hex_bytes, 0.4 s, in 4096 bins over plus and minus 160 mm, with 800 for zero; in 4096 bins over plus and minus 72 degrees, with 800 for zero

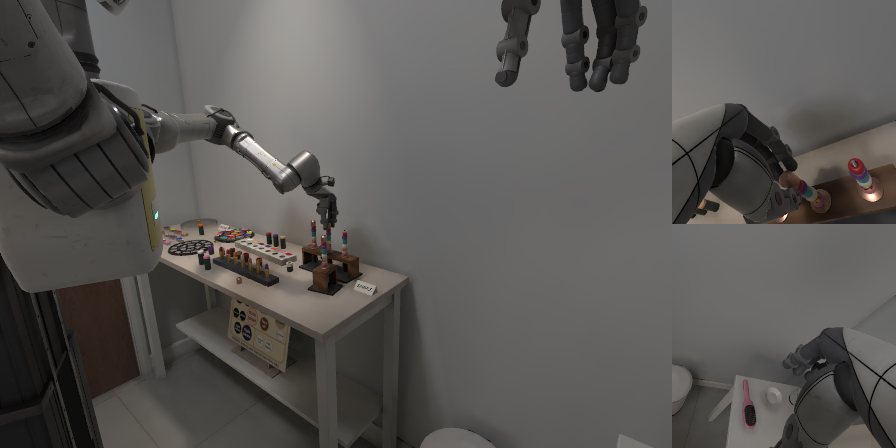R 199 -39 359, 0 100 0, 91 0 42, 104, tips 9 -10 133, 25 112 135, 7 113 135, -11 113 131. L -36 327 1151, 1 100 -2, -42 -1 -91, 17, tips 16 -34 134, 26 -68 135, 7 -68 135, -11 -45 62. Base. Camera 1298, -1 27 96, 100 2 0

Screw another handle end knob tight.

7FD8068048008008000008008008008008008008008008008008008008167F580680980F301DCD8137C080C7F3841800800841800800819872800800800
